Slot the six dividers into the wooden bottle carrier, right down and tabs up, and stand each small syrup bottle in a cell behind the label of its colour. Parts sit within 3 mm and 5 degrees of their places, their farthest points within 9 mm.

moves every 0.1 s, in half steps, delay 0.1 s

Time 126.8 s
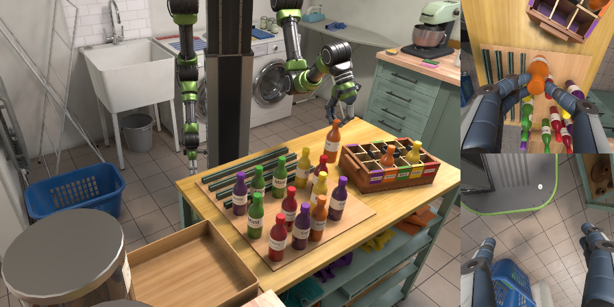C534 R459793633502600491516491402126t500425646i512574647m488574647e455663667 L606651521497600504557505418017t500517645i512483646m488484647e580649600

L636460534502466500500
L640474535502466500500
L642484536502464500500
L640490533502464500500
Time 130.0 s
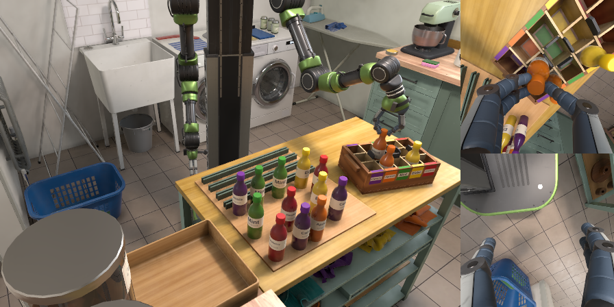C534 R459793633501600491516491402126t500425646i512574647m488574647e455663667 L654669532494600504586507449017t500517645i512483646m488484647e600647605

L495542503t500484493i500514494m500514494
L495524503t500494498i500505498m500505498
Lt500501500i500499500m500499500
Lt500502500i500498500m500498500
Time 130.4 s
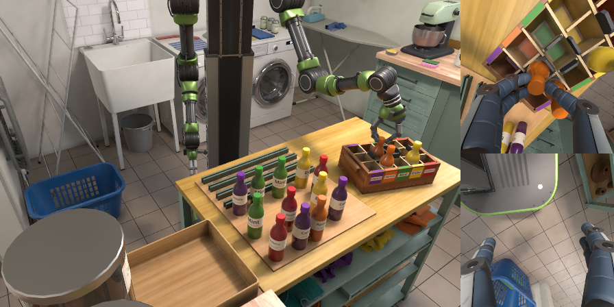C534 R459793633501600491516491402126t500425646i512574647m488574647e455663667 L654676532495600504586506449018t500518645i512482646m488484647e598649608

Lt500503500i500497500m500497500
L498500502500500500500t500503500i500496500m500496500
Lt500505500i500495500m500493500
Lt500505500
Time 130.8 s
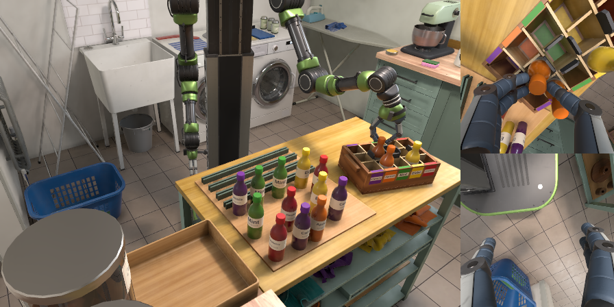C534 R459793633501600491516491402126t500425646i512574647m488574647e455663667 L654677532495600504586506449026t500523645i512479646m488480647e598649608

Lt500503500
Lm500499500
Lt500499500
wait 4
L500498500
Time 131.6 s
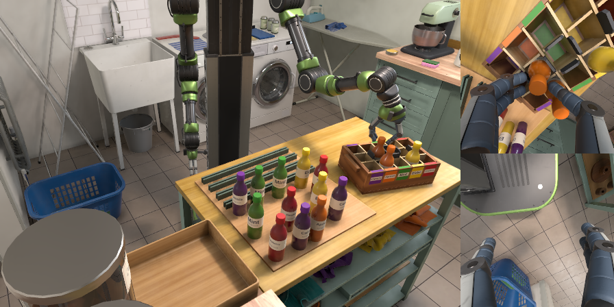C534 R459793633501600491516491402126t500425646i512574647m488574647e455663667 L654677532495600504586506449033t500525645i512476646m488475647e598649608

hold
hold
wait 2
L492470498
L481446494500502500500t500502500i500498500m500498500
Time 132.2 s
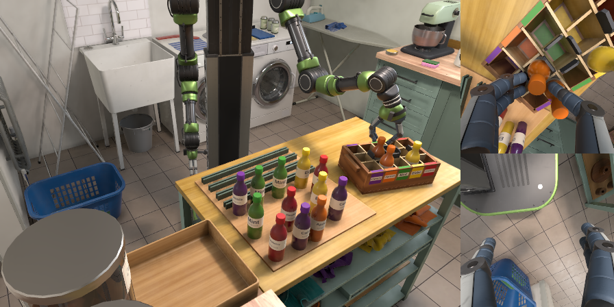C534 R459793633501600491516491402126t500425646i512574647m488574647e455663667 L654677532495600504586506449033t500525645i512476646m488475647e598649608

L446438476498506500500
L409448457498512498500
L380468440500514498500
L365480433500516498500
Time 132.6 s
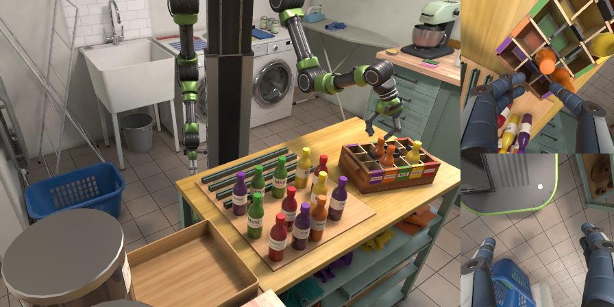C534 R459793633501600491516491402126t500425646i512574647m488574647e455663667 L646668528495600503584506446036t500527645i512474646m488474647e597648605

L360488430500516500500
L358494429498518500500
L359496432498518500500
L359498432498518500500
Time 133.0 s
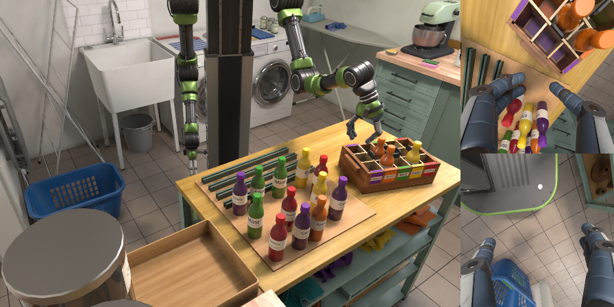C534 R459793633502600491516491402126t500425646i512574647m488574647e455663667 L625667516497600504579505438037t500527645i512474647m488474647e588647600

L359500432498516500500
L361502432498516500500
L376508440500514500500
L396510450500512500500
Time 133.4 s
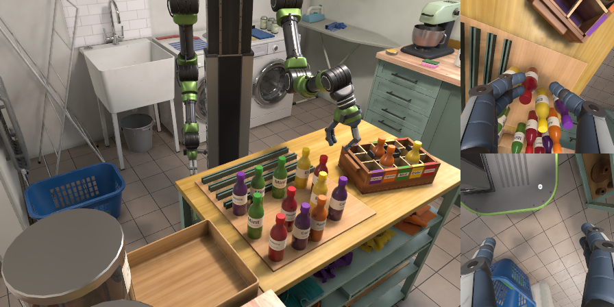C534 R459793633502600491516491402126t500425646i512574647m488574647e455663667 L603667506498600503573504432037t500527645i512474647m488474647e579645595

L431510468500508500500
hold
hold
hold
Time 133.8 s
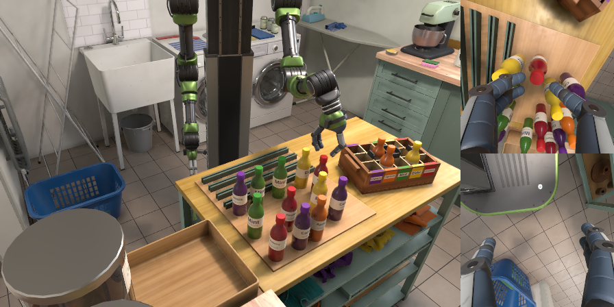C534 R459793633502600491516491402126t500425646i512574647m488574647e455663667 L592669500498600504570504428037t500527645i512474647m488474647e574642591

L500500502
hold
hold
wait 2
L502500502
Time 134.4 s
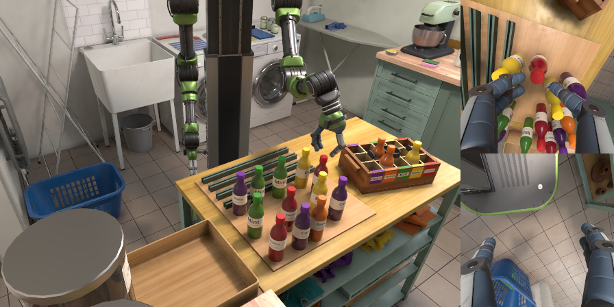C534 R459793633502600491516491402126t500425646i512574647m488574647e455663667 L592669500498600504570504428037t500527645i512474647m488474647e573642591

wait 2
L502514502498502502500
L503528503t500496500i500504500m500505500
L503542503i500505500
L502546502t500496500i500505500m500505500
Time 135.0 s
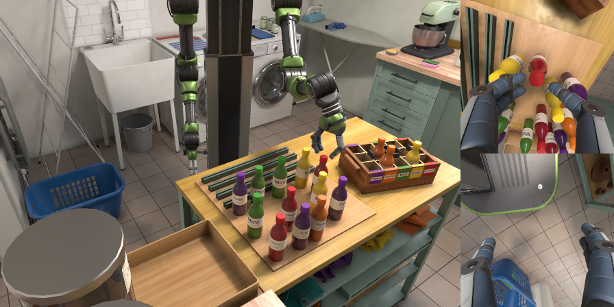C534 R459793633502600491516491402126t500425646i512574647m488574647e455663667 L592672500497600503569504428033t500525645i512476647m488476647e574643592

L502536502t500496500i500505500m500505500
Lt500496500i500505500m500505500
Lt500496500i500505500m500505500
Lt500496500i500499500m500501500
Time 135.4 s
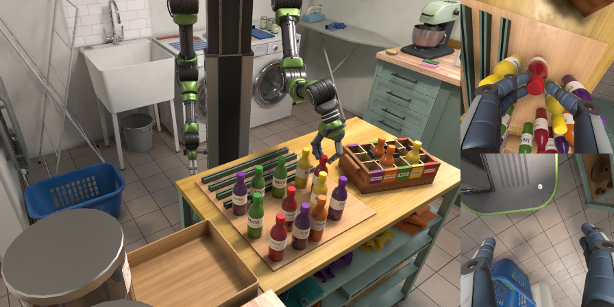C534 R459793633502600491516491402126t500425646i512574647m488574647e455663667 L592677500497600503569504428023t500521645i512481647m488481647e574645594

L500500502t500496501i500499500m500499500
Lt500493497i500507497m500508497
Lt500486493i500516494m500517494
Lt500480489i500522492m500523491
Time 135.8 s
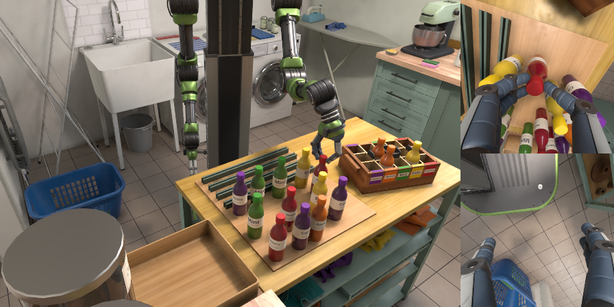C534 R459793633502600491516491402126t500425646i512574647m488574647e455663667 L592677500497600503569504428019t500517645i512482646m488481647e574645594

L502494502i500519493m500521492
L502470502
L502440502i500517493m500519492
L500398500t500479490
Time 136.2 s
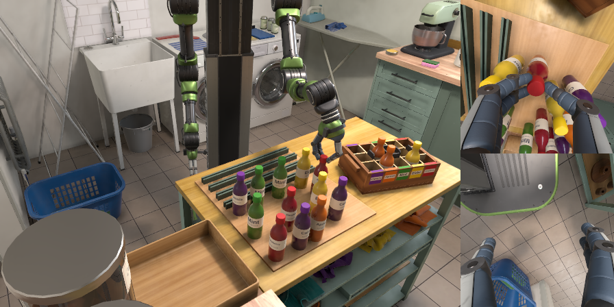C534 R459793633502600491516491402126t500425646i512574647m488574647e455663667 L592677500497600503569505428017t500517644i512484646m488483646e574645594

L500366502
L501342504
L507336506
L519340508500498500500
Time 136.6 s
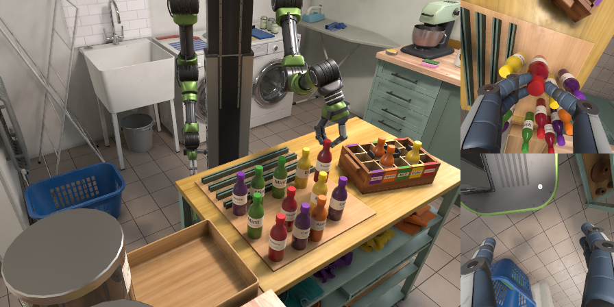C534 R459793633502600491516491402126t500425646i512574647m488574647e455663667 L593658500497600502569504428017t500517644i512484646m488483646e574641590

L532350511
L555362518502496500500
L577376523500494502500
L600400530500492502500
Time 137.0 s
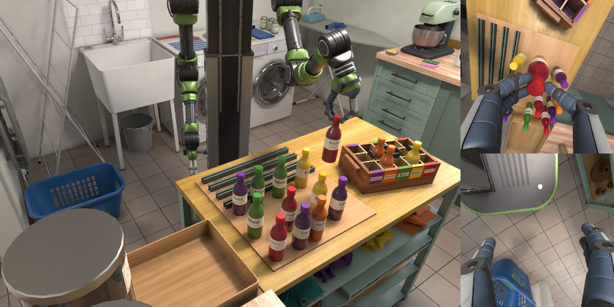C534 R459793633502600491516491402126t500425646i512574647m488574647e455663667 L598635501497600503570504429017t500517644i512484646m488483646e577632582

L617424534500492500500
L631448537502492500500
L639464539502490500500
L640478542502490500500
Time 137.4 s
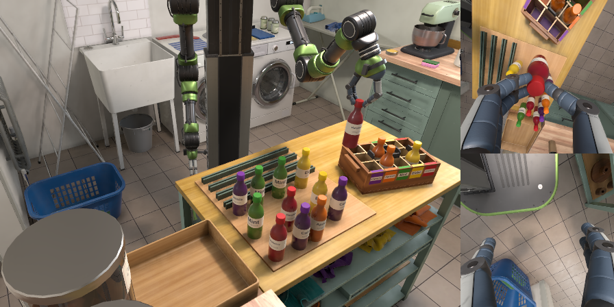C534 R459793633502600491516491402126t500425646i512574647m488574647e455663667 L617625506496600503573505432017t500517644i512484646m488483646e587625579

L642486542500490500500
L642492542500490500500
L642492542500490500500
L642492542500490500500
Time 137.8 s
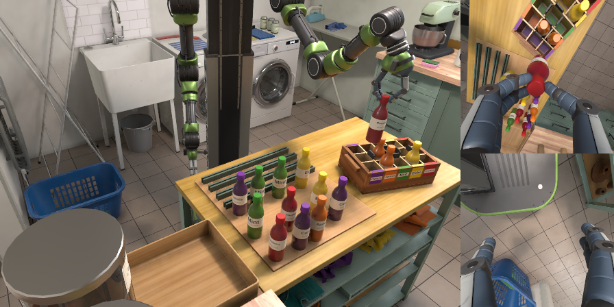C534 R459793633501600491516491402126t500425646i512574647m488574647e455663667 L639624512495600503577506436017t500517644i512484646m488483646e599622582

L642492542500490500500
L640492542500490500500
L640490542500490500500
L640492542500490500500
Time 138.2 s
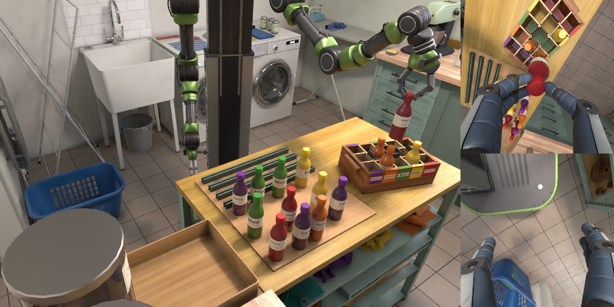C534 R459793633501600491516491402126t500425646i512574647m488574647e455663667 L662624518494600504580507440017t500517644i512484646m488483646e611618585

L640492542500490498500
L640496542500490498500
L636504541500490500500
L619532537500490500500
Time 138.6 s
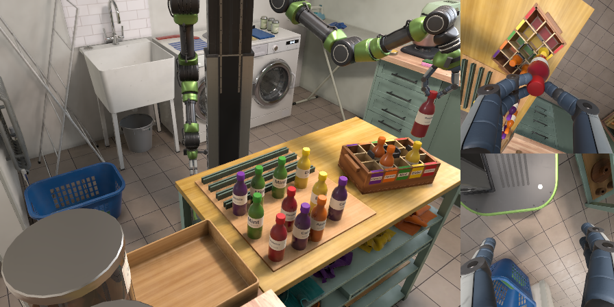C534 R459793633501600491516491402126t500425646i512574647m488574647e455663667 L684624524494600504583507445017t500517644i512484646m488483646e623610589

L596566530
L559602519
L530622511498498498500
L507618504
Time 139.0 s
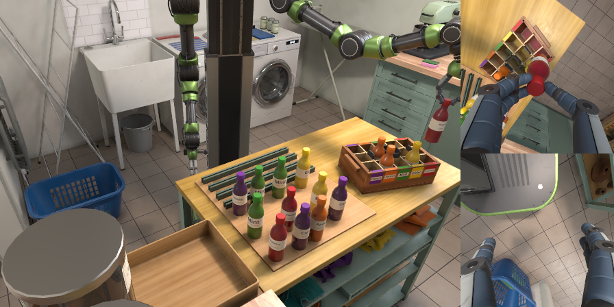C534 R459793633501600491516491402126t500425646i512574647m488574647e455663667 L700636528493600504585508448017t500517644i512484646m488483646e630605593

L497602503
L495564503
hold
hold
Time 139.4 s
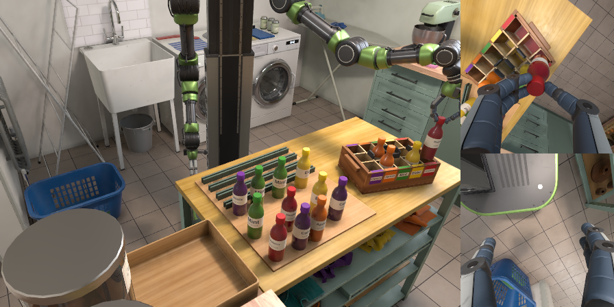C534 R459793633501600491516491402126t500425646i512574647m488574647e455663667 L700652528494600504585507448017t500517644i512484646m488483646e628612595

hold
L495492503
hold
hold
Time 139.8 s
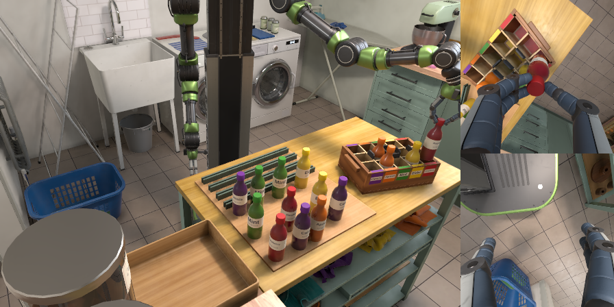C534 R459793633501600491516491402126t500425646i512574647m488574647e455663667 L700653528494600503585507448017t500517644i512484646m488483646e628613595

hold
L495490503
L493488505
hold
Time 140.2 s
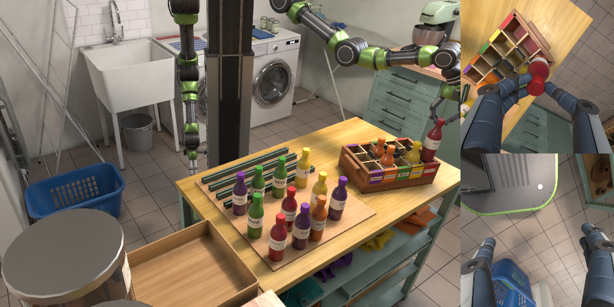C534 R459793633501600491516491402126t500425646i512574647m488574647e455663667 L700653528494600503585507448017t500517644i512484646m488483646e628613595

L493488505
hold
hold
Lt500480491m500520492
